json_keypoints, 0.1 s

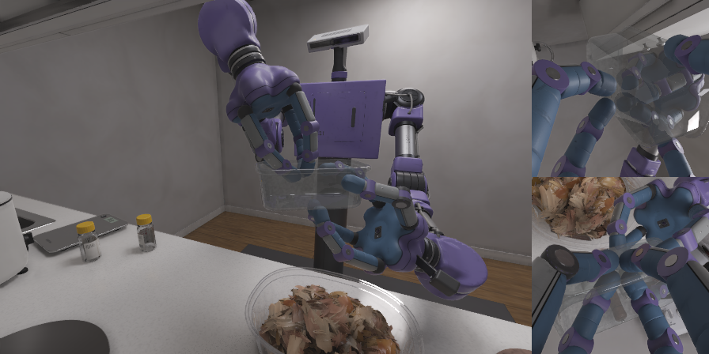R 764 -48 290, 14 48 -87, 36 79 49, 11, tips 0 -16 179, 14 -2 179, 0 15 179, -14 0 179. L 788 -2 245, 31 -81 50, 54 59 61, 67, tips 0 66 178, 19 0 173, 0 -20 174, -62 -3 178. Camera 1155 16 380, -93 -28 -25, -29 96 -1
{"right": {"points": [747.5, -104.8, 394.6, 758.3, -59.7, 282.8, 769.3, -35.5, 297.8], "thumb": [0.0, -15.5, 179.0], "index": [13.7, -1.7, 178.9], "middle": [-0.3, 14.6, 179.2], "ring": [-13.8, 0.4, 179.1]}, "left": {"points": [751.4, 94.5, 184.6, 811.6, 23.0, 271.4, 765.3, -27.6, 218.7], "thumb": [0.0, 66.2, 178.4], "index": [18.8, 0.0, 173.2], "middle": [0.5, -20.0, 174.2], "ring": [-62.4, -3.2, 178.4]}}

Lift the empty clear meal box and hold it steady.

{"right": {"points": [747.4, -104.7, 394.5, 754.2, -68.0, 277.5, 773.3, -26.5, 303.4], "thumb": [0.0, -31.5, 178.0], "index": [30.7, -0.7, 177.9], "middle": [0.7, 30.6, 178.2], "ring": [-30.8, 0.4, 178.1]}, "left": {"points": [751.4, 93.8, 185.2, 807.6, 17.8, 267.4, 769.3, -24.1, 223.5], "thumb": [0.0, 57.2, 177.1], "index": [19.3, 0.0, 173.3], "middle": [0.0, -18.3, 173.0], "ring": [-48.4, 4.7, 176.3]}}
